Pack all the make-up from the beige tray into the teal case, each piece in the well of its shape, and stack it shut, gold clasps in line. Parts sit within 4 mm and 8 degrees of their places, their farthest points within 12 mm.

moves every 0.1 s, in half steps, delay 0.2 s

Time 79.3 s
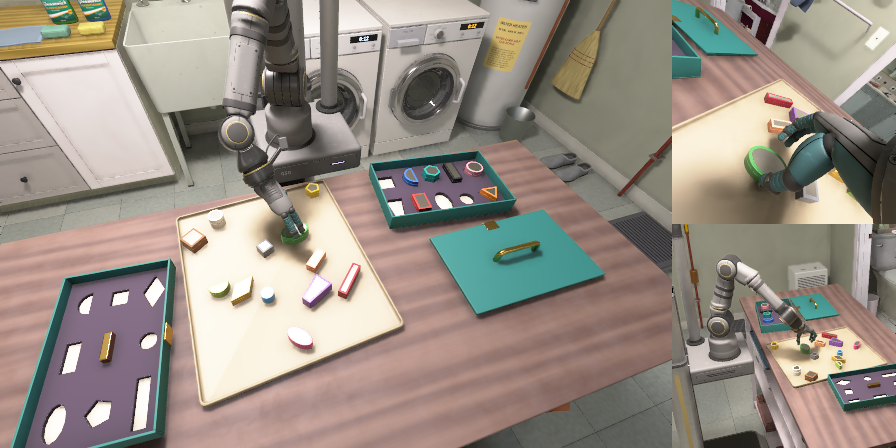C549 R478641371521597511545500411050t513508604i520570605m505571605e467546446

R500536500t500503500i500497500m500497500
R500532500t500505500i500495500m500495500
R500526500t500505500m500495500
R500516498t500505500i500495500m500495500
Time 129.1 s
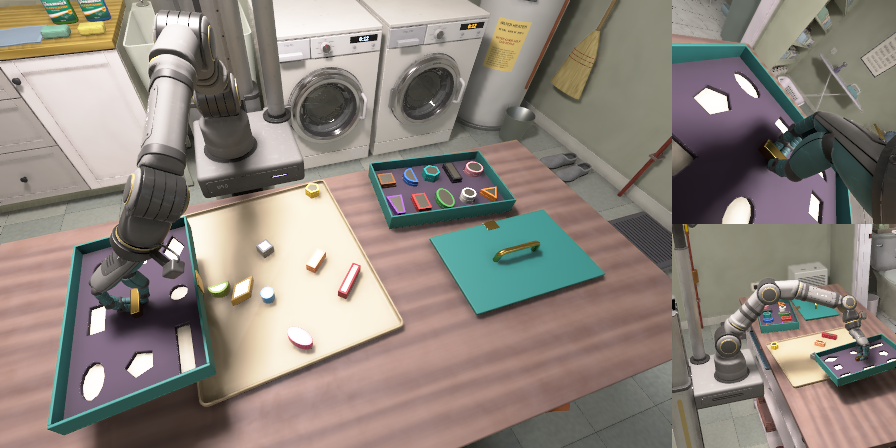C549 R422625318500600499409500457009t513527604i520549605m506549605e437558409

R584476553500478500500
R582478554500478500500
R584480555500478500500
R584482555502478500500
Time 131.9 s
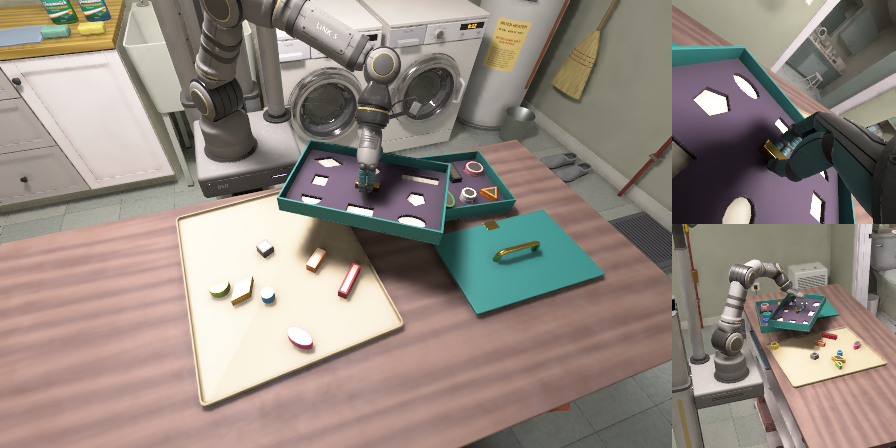C549 R521619380500600500475500403009t513527604i520549605m506549605e454552431

R581512552502478500500
R582512554502478500500
R581514552500478498500
R581516552500478498500
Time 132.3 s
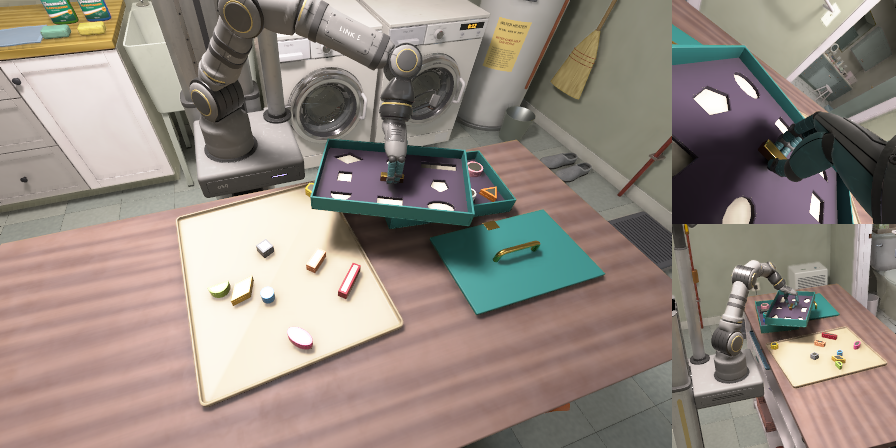C549 R537621390500600501489501401009t513527604i520549605m506549605e462557431

R581520552500478498500
R581520552500478500500
R581522552500478500500
R579524550500478498500
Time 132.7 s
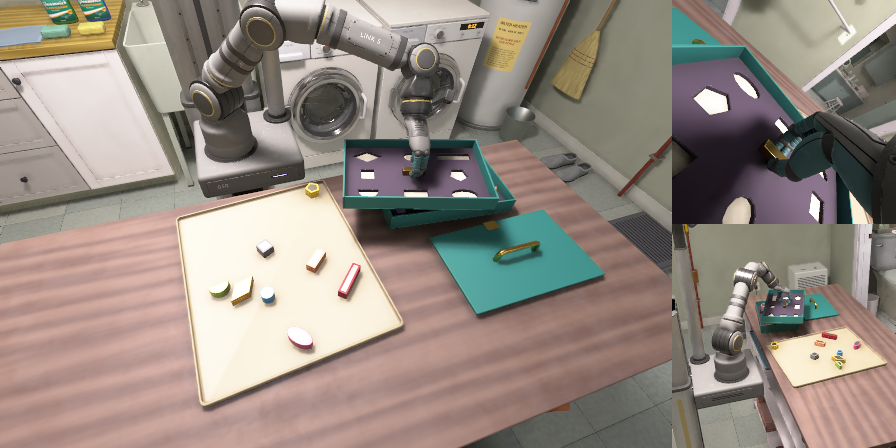C549 R549624397500600500500500400009t513527604i520549605m506549605e471563432

R574524547500480498500
R567524543500482498500
R552518534500486498500
R537514524500488500500
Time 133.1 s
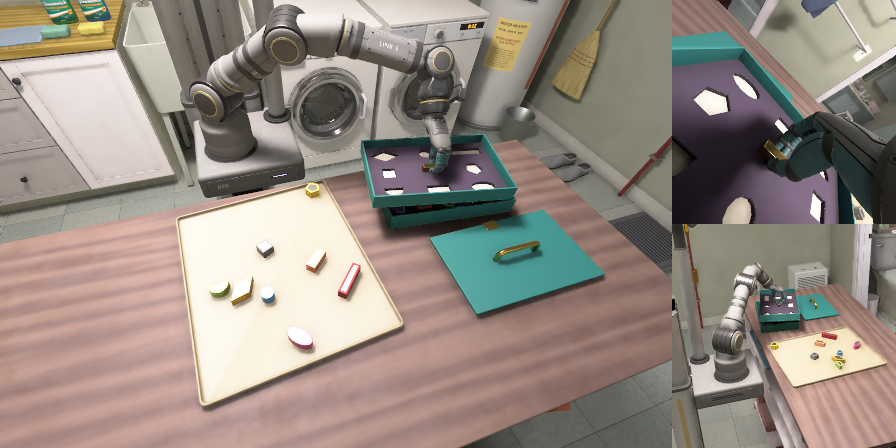C549 R563629405500600500512500401009t513527604i520549605m506549605e480573435

R519506512
hold
hold
hold
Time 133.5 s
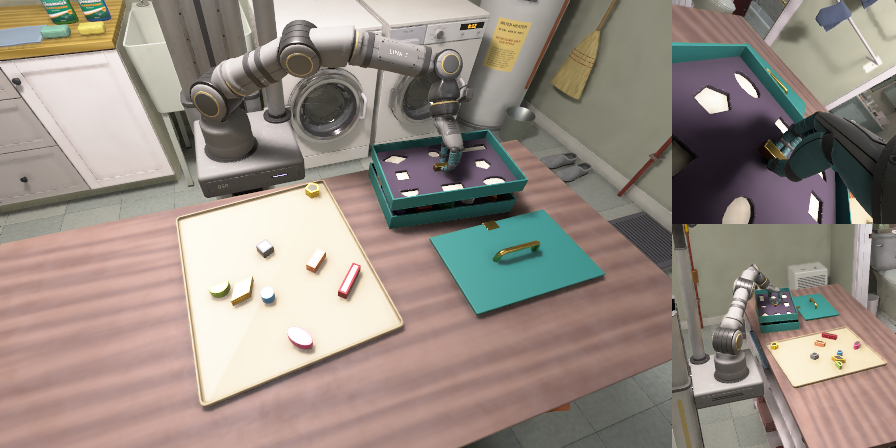C549 R569632409500600500518500402009t513527604i520549605m506549605e483577436

Rt500515495i500495499
hold
hold
R496494499
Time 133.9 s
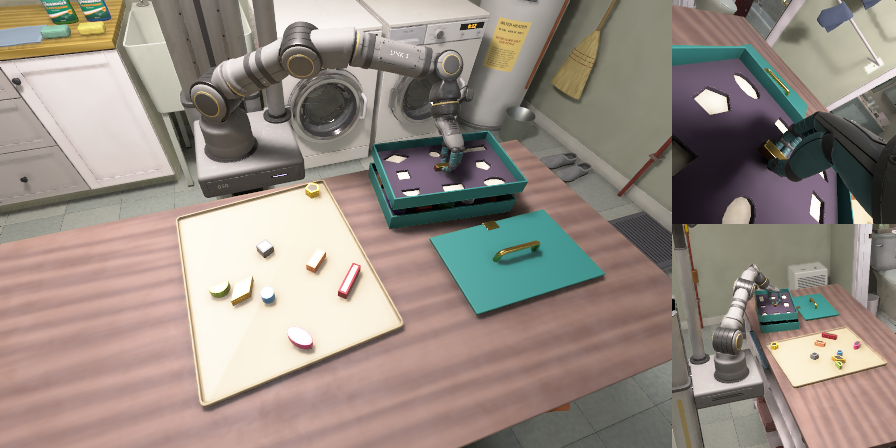C549 R569632409500600500518500402009t513528604i520550606m506549606e483577436

hold
hold
hold
hold
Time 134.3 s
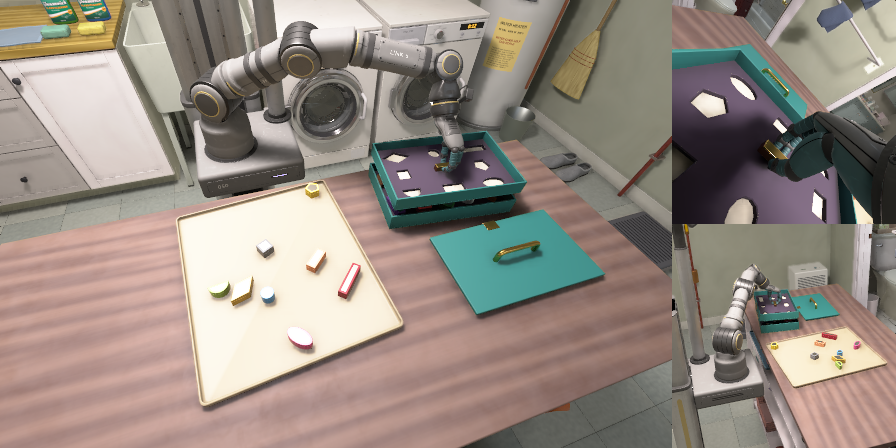C549 R569632409500600500518500402009t513528604i521550606m506549606e483577436

R498504499498500499500
R497510497494500500500
R497516497
R497516497494500500500
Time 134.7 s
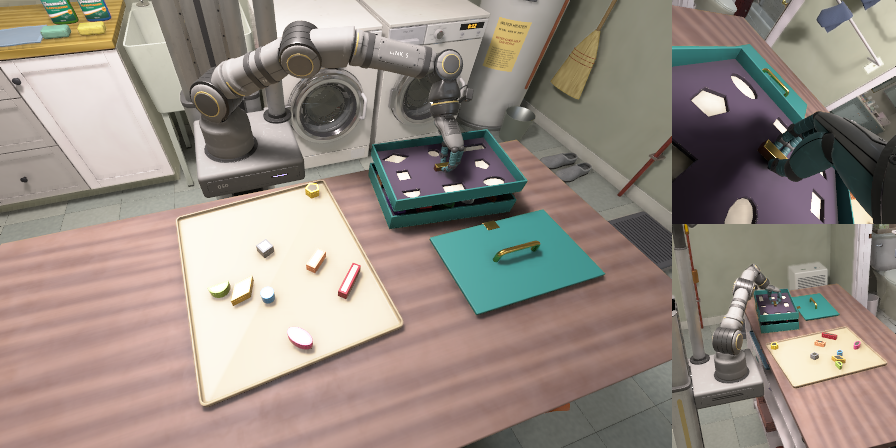C549 R569632409500600499518499402009t513528604i521550606m506549606e483577436

R498512499
R496508499
R498504500
R498502499
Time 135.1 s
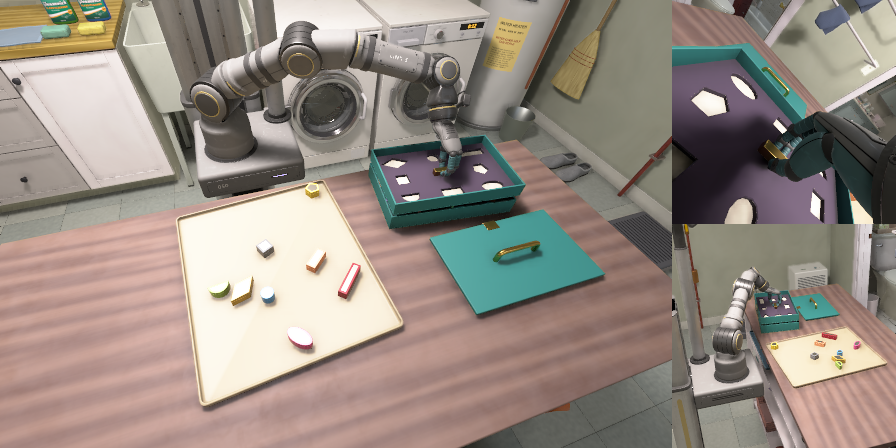C549 R569635409500600496518496402009t513528604i521550606m506549606e483577437

R498504499
R498506499t501514495i499494498
hold
hold
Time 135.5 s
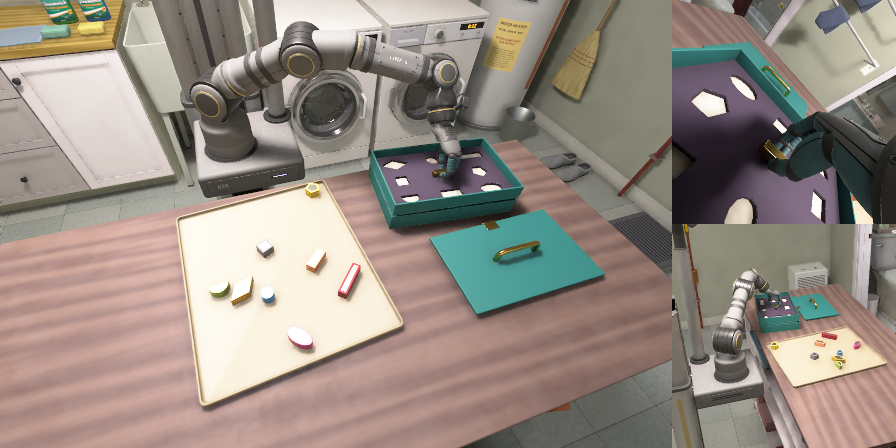C549 R569637409500600496518496402009t513528604i521550606m506549606e483578437

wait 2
R498498499t501507498i499497499m499496499
Rt500499500i499500500m500499500
Ri500501500m500501500
Rt500499500i500502500m500502500
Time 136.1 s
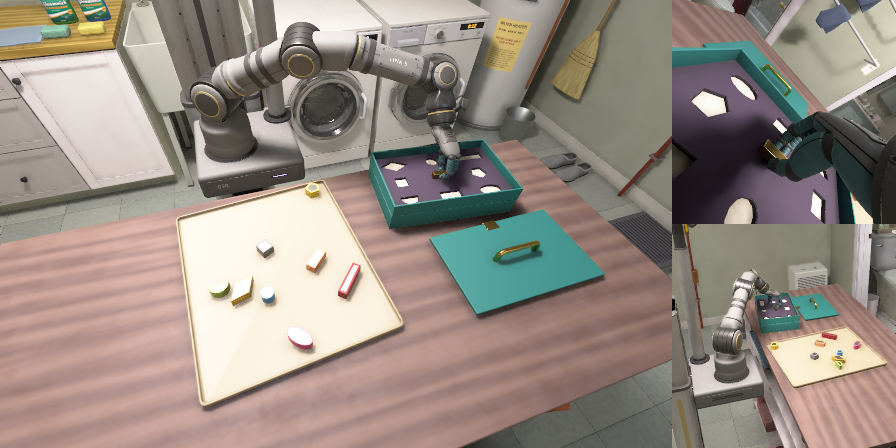C549 R569637409500600496518496402011t513526604i520550606m506550606e483578437

Rt500499500i500502500m500502500
Rt500498500i500503500m500503500
Rt500495500i500506500m500506499
Rt500496500
Rt500498500
hold
